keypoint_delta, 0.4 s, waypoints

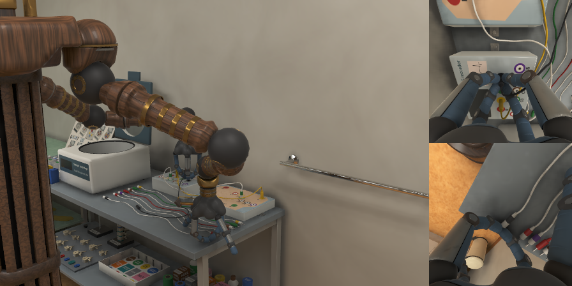R -32 750 1545, -1 100 0, 79 1 62, 0, tips 0 -9 163, 146 0 157, 0 10 163, -146 0 157. L -132 668 2076, 0 100 0, 2 0 -100, 11, tips 0 18 178, 15 0 178, 0 -13 179, -14 0 179. Base. Camera 755, 0 24 97, 100 1 0

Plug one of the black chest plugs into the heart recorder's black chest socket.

R500496500t500504497i494500505m500494496r506500505 L499487500501500464499500535t500516500i518500500m500479500r482500499 B500500500
